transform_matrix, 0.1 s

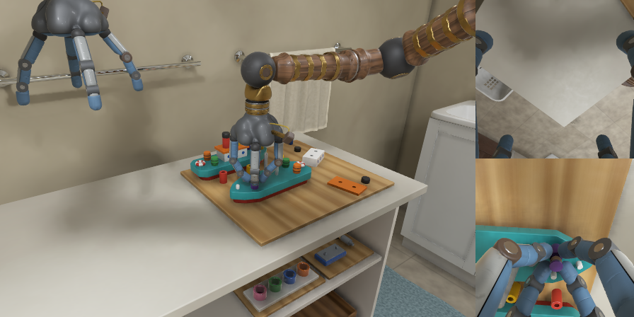R 540 46 87, 0 0 -100, 61 79 0, 18, tips 0 -18 179, 20 0 178, 0 20 178, -18 0 179. L 639 414 347, 0 0 -100, 0 -100 0, 195, tips 0 110 179, 110 0 179, 0 -110 179, -110 0 179. Camera -105 504 501, 77 -48 -42, -53 -85 0
right matrix: -0.795 0.607 0.002 0.540 0.607 0.795 0.001 0.046 -0.001 0.002 -1.000 0.087; gripper: 0.018; thumb: 0.000 -0.018 0.179; index: 0.020 0.000 0.178; middle: 0.000 0.020 0.178; ring: -0.018 0.000 0.179
left matrix: 1.000 0.000 -0.002 0.639 0.000 -1.000 -0.001 0.414 -0.002 0.001 -1.000 0.347; gripper: 0.195; thumb: 0.000 0.110 0.179; index: 0.110 0.000 0.179; middle: 0.000 -0.110 0.179; ring: -0.110 0.000 0.179

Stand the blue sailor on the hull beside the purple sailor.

right matrix: -0.795 0.607 0.002 0.541 0.607 0.795 0.000 0.046 -0.001 0.002 -1.000 0.087; gripper: 0.026; thumb: 0.000 -0.023 0.179; index: 0.023 0.000 0.178; middle: 0.000 0.023 0.178; ring: -0.023 0.000 0.179
left matrix: 1.000 0.001 -0.002 0.639 0.001 -1.000 -0.001 0.414 -0.002 0.001 -1.000 0.347
